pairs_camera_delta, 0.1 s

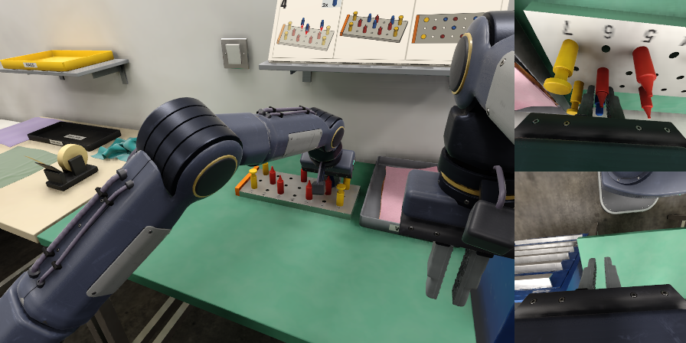R 196 120 329, 6 87 50, -90 -16 40, 13. L 185 20 784, 30 44 85, -90 -16 40, 18. Base. Camera 451, -7 -87 -49

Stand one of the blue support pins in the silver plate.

R: position x=+0 y=+0 z=+0 | L: position x=+0 y=+0 z=+0 grip=+12 | base forward=+0 left=+0 turn_left=+0.0
